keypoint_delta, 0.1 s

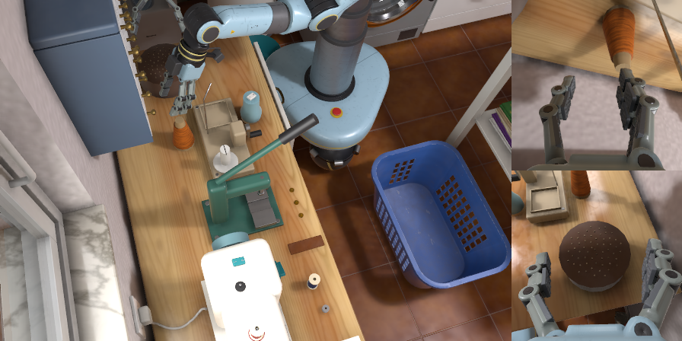R -233 1028 932, 7 59 -80, -99 -4 -11, 104. L -183 1023 711, -39 88 -27, 58 0 -81, 54. Camera 1161, 2 89 46, 100 -2 0

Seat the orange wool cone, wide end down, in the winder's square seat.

R500505500 L500504500498499504503499497
